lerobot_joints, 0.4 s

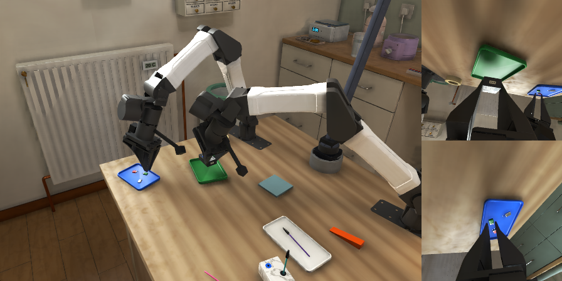R joints -7 20 103 36 96 55, 472 -330 31, 34 -14 -93, 85 48 24, 14. L joints 58 52 48 51 65 -35, 319 -204 56, -12 -59 -79, 98 -18 -2, 34. Camera 856 426 617, -56 -66 -51, -76 65 0
{"right_j1.pos": -6.9, "right_j2.pos": 20.0, "right_j3.pos": 102.9, "right_j4.pos": 36.4, "right_j5.pos": 95.6, "right_j6.pos": 54.5, "right_grip.pos": 19, "left_j1.pos": 58.0, "left_j2.pos": 52.2, "left_j3.pos": 48.0, "left_j4.pos": 50.9, "left_j5.pos": 65.3, "left_j6.pos": -35.4, "left_grip.pos": 46}

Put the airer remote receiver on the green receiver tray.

{"right_j1.pos": -7.5, "right_j2.pos": 17.4, "right_j3.pos": 92.7, "right_j4.pos": 48.5, "right_j5.pos": 95.4, "right_j6.pos": 53.6, "right_grip.pos": 19, "left_j1.pos": 58.0, "left_j2.pos": 52.2, "left_j3.pos": 48.6, "left_j4.pos": 50.2, "left_j5.pos": 65.3, "left_j6.pos": -35.4, "left_grip.pos": 32}
